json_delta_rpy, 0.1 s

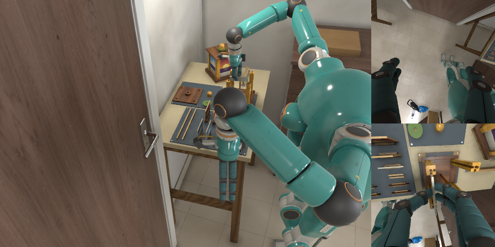R 327 -456 177, -9 -10 -99, -23 -97 12, 0, tips 0 -7 145, 12 8 147, -12 9 146. L 398 351 417, 0 -1 -100, 0 -100 1, 126, tips 0 75 145, 12 -74 147, -12 -74 147. Base. Camera 430 937 1111, 9 -74 -66, -100 -7 -5

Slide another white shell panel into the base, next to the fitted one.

{"right": {"position": {"x": 0.1, "y": 0.1, "z": -1.9}}}
